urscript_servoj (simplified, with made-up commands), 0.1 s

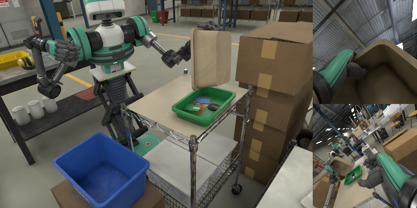R joints 8 43 51 135 -88 79 -110, 376 -296 1258, 35 90 -28, 94 -35 3, 49, tips 15 14 124, 21 80 126, 4 78 125, -12 78 122, -27 81 109. L joints 54 18 -30 80 -93 -35 114, 727 188 1280, 99 12 12, 13 -5 -99, 0, tips 16 -41 122, 21 -55 125, 4 -53 124, -13 -51 122, -28 -53 109. Torso joints 276. Camera 1346 -524 1493, -73 46 -51, 57 82 -9
right: servoj([0.1426, 0.7431, 0.8905, 2.3556, -1.5296, 1.3818, -1.9147])
right: rq_move(124)
right: set_thumb([0.015, 0.014, 0.124])
right: set_index([0.021, 0.080, 0.126])
right: set_middle([0.004, 0.078, 0.125])
right: set_ring([-0.012, 0.078, 0.122])
right: set_little([-0.027, 0.081, 0.109])
left: servoj([0.9453, 0.3143, -0.5164, 1.3947, -1.6282, -0.6048, 1.9886])
left: rq_move(255)
left: set_thumb([0.016, -0.041, 0.122])
left: set_index([0.021, -0.055, 0.125])
left: set_middle([0.004, -0.053, 0.124])
left: set_ring([-0.013, -0.051, 0.122])
left: set_little([-0.028, -0.053, 0.109])
set_torso([0.276])

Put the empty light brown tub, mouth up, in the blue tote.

right: servoj([0.1420, 0.7421, 0.8914, 2.3565, -1.5294, 1.3824, -1.9150])
right: rq_move(133)
right: set_thumb([0.015, 0.015, 0.124])
right: set_index([0.021, 0.077, 0.126])
right: set_middle([0.004, 0.077, 0.125])
right: set_ring([-0.012, 0.077, 0.122])
right: set_little([-0.027, 0.079, 0.109])
left: servoj([0.9216, 0.2208, -0.3751, 1.4680, -1.2219, -0.5577, 1.5955])
left: set_thumb([0.017, -0.072, 0.105])
left: set_index([0.019, -0.032, 0.113])
left: set_middle([0.005, -0.042, 0.118])
left: set_ring([-0.012, -0.048, 0.120])
